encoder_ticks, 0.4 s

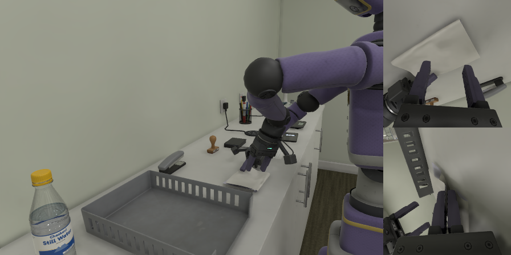R joints 57 26 -103 58 3 37 -42, 387 7 16, 18 91 -36, -4 -36 -93, 2. L joints 94 34 -126 123 46 -63 65, 319 86 69, 34 -1 -94, 62 75 21, 44. Torso joints 391. Camera 110 810 387, 50 -83 -24, -86 -51 -4
2700,2349,881,2709,2084,2466,1567,2,3115,2430,613,3446,2570,1328,2784,44,391

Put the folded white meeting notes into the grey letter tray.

2698,2347,879,2708,2082,2464,1566,0,2999,2513,619,3546,2225,1212,2568,44,391
